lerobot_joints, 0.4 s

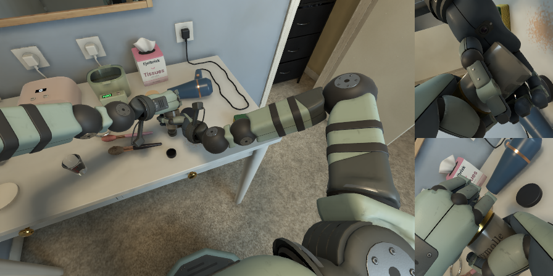R joints 105 43 51 122 -11 45 36, 552 -41 114, 48 88 2, 75 -40 -52, 4, tips 15 27 101, 17 48 102, 4 40 101, -10 47 100. L joints 122 12 41 96 -14 11 -115, 591 -85 133, 79 -24 -56, 18 97 -16, 0, tips 16 -32 100, 19 -50 102, 4 -36 101, -10 -46 102. Torso joints 576. Camera 124 -28 541, 57 -22 -80, -36 -93 0
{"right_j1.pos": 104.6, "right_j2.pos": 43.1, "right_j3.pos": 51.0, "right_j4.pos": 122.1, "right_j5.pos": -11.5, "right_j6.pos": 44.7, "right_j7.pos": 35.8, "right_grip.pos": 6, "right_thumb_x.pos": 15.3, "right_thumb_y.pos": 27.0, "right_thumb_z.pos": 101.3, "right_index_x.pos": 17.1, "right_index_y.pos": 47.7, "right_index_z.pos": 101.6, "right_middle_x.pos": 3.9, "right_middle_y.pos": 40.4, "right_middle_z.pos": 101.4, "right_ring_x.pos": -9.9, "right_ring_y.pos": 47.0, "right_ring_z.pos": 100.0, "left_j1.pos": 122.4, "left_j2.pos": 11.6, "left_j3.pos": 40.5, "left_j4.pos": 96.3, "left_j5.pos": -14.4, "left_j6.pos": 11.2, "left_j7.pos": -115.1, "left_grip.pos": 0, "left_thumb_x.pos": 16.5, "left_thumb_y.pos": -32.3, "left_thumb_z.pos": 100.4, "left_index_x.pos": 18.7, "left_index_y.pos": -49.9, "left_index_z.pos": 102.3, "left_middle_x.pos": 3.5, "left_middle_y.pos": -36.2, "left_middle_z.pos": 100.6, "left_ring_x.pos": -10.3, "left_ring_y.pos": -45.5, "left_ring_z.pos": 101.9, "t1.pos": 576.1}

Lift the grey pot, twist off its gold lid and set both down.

{"right_j1.pos": 102.9, "right_j2.pos": 43.2, "right_j3.pos": 50.3, "right_j4.pos": 122.6, "right_j5.pos": -14.2, "right_j6.pos": 45.7, "right_j7.pos": 34.1, "right_grip.pos": 0, "right_thumb_x.pos": 16.0, "right_thumb_y.pos": 50.6, "right_thumb_z.pos": 92.0, "right_index_x.pos": 16.5, "right_index_y.pos": 38.7, "right_index_z.pos": 98.5, "right_middle_x.pos": 4.0, "right_middle_y.pos": 38.5, "right_middle_z.pos": 100.4, "right_ring_x.pos": -9.8, "right_ring_y.pos": 47.1, "right_ring_z.pos": 100.1, "left_j1.pos": 123.4, "left_j2.pos": 11.9, "left_j3.pos": 41.0, "left_j4.pos": 95.0, "left_j5.pos": -13.6, "left_j6.pos": 9.7, "left_j7.pos": -113.5, "left_grip.pos": 1, "left_thumb_x.pos": 12.6, "left_thumb_y.pos": -28.7, "left_thumb_z.pos": 104.8, "left_index_x.pos": 17.8, "left_index_y.pos": -54.5, "left_index_z.pos": 105.5, "left_middle_x.pos": 3.5, "left_middle_y.pos": -41.2, "left_middle_z.pos": 105.6, "left_ring_x.pos": -10.3, "left_ring_y.pos": -44.5, "left_ring_z.pos": 101.9, "t1.pos": 576.1}
